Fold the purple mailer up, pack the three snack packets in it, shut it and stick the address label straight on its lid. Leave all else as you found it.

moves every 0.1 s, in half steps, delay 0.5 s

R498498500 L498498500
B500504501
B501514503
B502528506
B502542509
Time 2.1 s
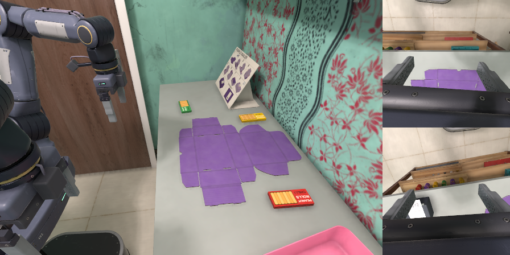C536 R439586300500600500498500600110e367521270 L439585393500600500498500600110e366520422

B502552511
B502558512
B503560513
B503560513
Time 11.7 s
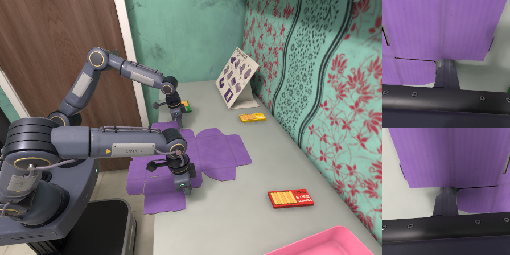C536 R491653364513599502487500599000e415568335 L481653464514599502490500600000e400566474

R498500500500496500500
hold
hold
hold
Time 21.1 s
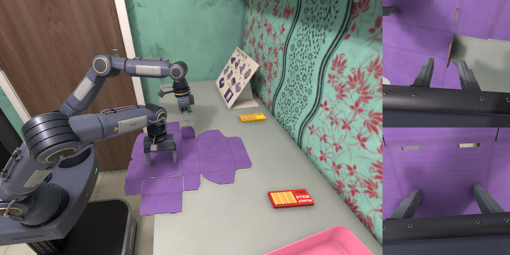C536 R465653401500600500401500490091e419570342 L490630442511598484491517598042e407569466

R500492500500504500500 L430504490510504484500
R500486500500504500500 L410504488512502480470
R506484502 L394510482512502478500
R516490504500502500507 L378516478514502476467
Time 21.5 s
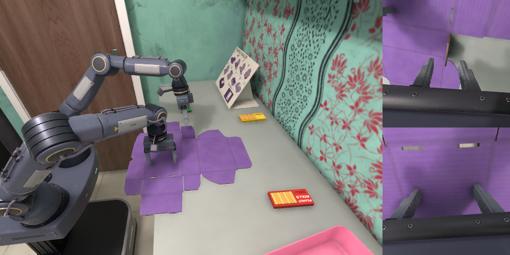C536 R465653401500600500401500490091e419570342 L490630443511598484491517598042e407570466

R520492506 L368520472512500478500
R522492506500502500512 L364524470510498482493
R524494506500502500500 L368526470508498484500
R526498508500502500504 L368528468508498486495
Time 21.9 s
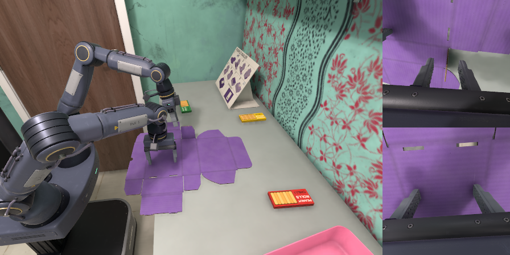C536 R465651401500600500400500492091e418570343 L476632441522597490495511599035e393559468

R524502508 L384542468506498488500
R522508506 L404560470504498490500
R522510506 L430588470502498494500
R520510506 L458604472502498498500e578498442
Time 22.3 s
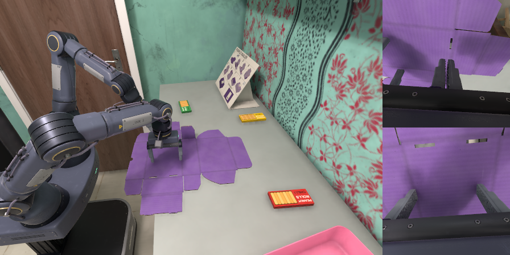C536 R470650403499600500400499493103e420572345 L449636435538593498495504600003e368548471

R514514504 L500586482
R504522500 L542544496
R500516500 L542492502
L520448502
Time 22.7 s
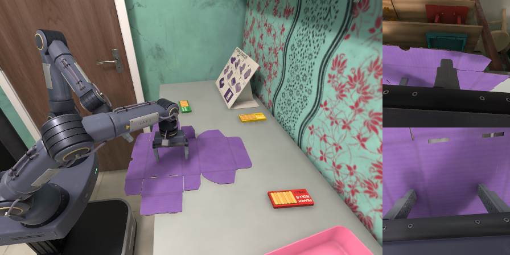C536 R475651404499600500400499494107e423575348 L426647429547588502495500600000e355547473

L516426502
L526428502
L542434502
R496514498 L554444502
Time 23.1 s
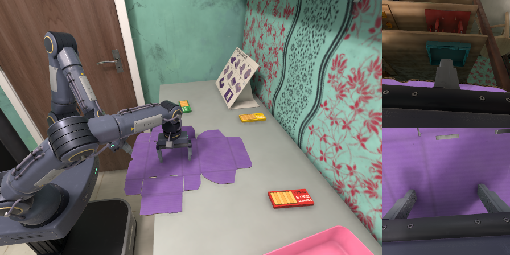C536 R478653405500600500400500494107e425577350 L429661426547588503494500600000e371547462

L564458502
L570474502
L572494504
L570512506
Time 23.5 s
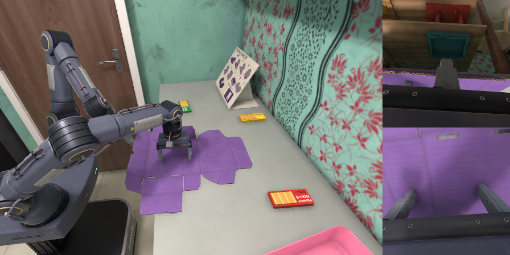C536 R478653405500600500400500494107e425578350 L433648427546589503494500600000e364547468

L546512504
L520504502
hold
hold
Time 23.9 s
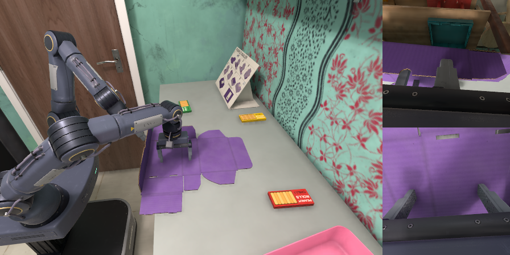C536 R478653405500600500400500495107e425578350 L448641427546589503494500600000e370548467

hold
L464488498
L428482496
L414496500
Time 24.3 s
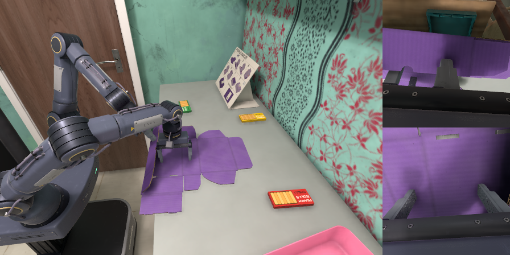C536 R478653405500600500400500495107e425578350 L454643428546589503494500600000e374549466

L422516512498502502500
L444524540494502506500
L464524570492504510500
L478520588490504514500
L488512588490504514500
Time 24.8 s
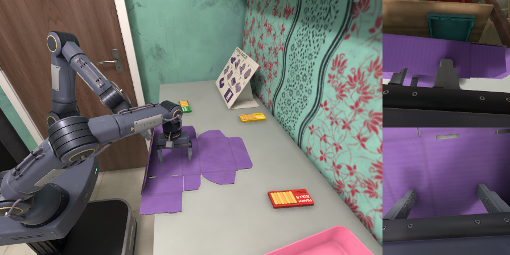C536 R478653405500600500400500495107e425578350 L447641427547588503494500600000e368548468

L514494570490504512500
L544478540494504510500
L560470512494504514500
L562470490490502516500
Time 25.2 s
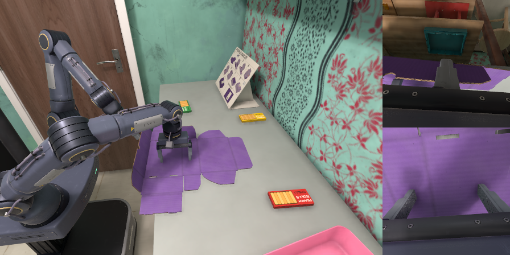C536 R478653405500600500400500495107e425578350 L435645436544590499496503600000e358547474

L556472468488502518500
L546474450490502518500
L526480436488502518500
L506488428488502518500
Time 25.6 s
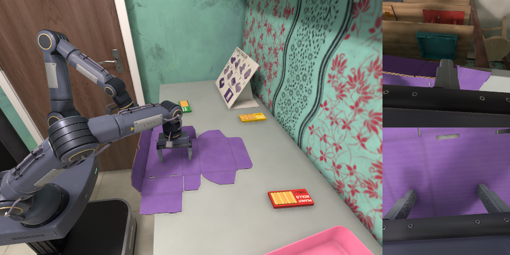C536 R478653405500600500400500495107e425578350 L438644450535593491498510599000e355548478

L484500430490502516500
L468510434490502512500
L454524446494500508500
L450532458
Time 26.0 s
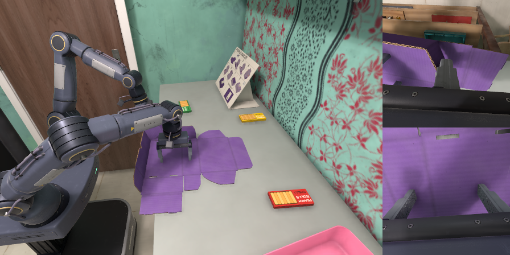C536 R478653405500600500400500495107e425578350 L450639445522596483498517598000e369550476

L466522476
L492502496
L524470514
L548442528502504502500
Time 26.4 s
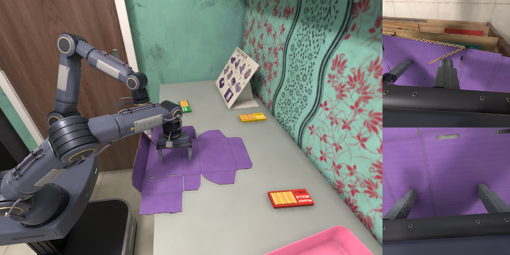C536 R478653405500600500400500495107e425577350 L448639430510596476497525597000e376551473

L550426534514510508500
R492504498 L546424534524520510517
R480460502 L546450524522542504500
R460410504 L550484518512564498534
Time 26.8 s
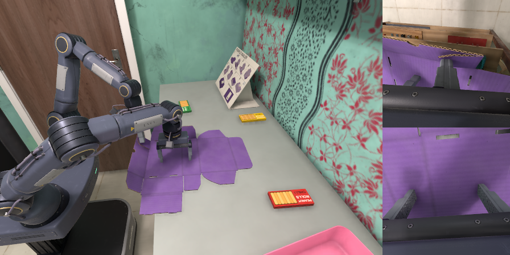C536 R478653405500600500400500495107e425578350 L442643425508596475496525597000e375551472

R434386502 L552500516508576496500
R412408496 L552504514506576494540
R390446492 L552502512506576494528
R382486490 L554504514508576494531
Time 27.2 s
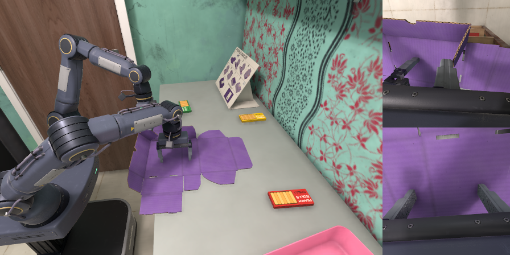C536 R478653405500600500400500494108e425577350 L452629431502599483503517599000e380552470

R410538492 L552504514508574494500
R450578496e502504488 L552504514506574494520
R484592498e526520500 L554504514506574496500
R506582500e534526508 L556508514506568496507
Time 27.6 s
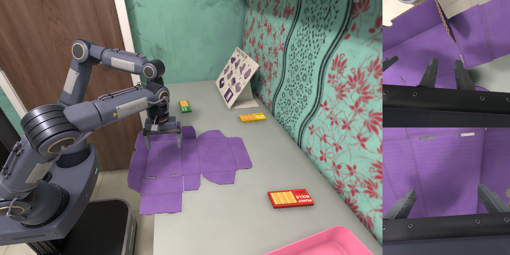C536 R463632405500600500400500494107e411563344 L464627435498600491557509582044e394560468

R510562500 L562524516504552496500
R506544500500500500486 L566538516502532496500
R502520502500500502500 L540528510502514498500
R500514500500498508472 L514510502
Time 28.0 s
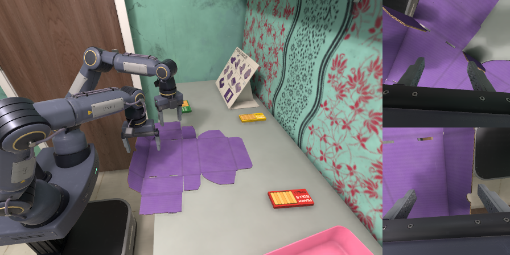C536 R447640404500600500400500494107e407560340 L475627438498600496589503545081e402566466

R502514500 L502500500500500498500
R502514500498500508476
R504514500
R506514500500500508491
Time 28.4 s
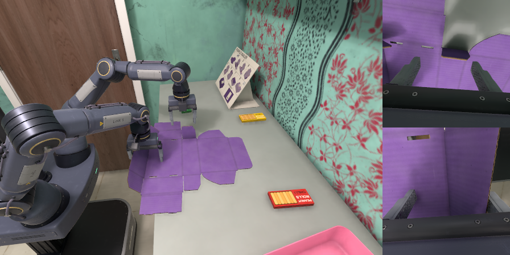C536 R449653404500600500400500494106e412564342 L488632441499600500600501508088e413576462

R510516500
R508516500
R512516500
R512516498
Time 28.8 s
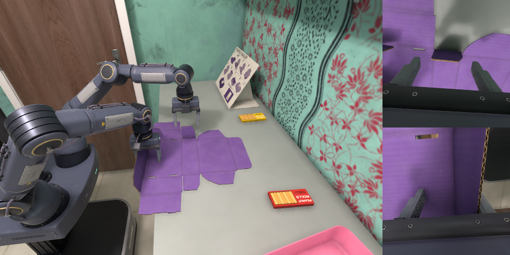C536 R451653405500600500400500494066e413565342 L490634441500600500600500506088e415578462

R508516498
hold
hold
hold
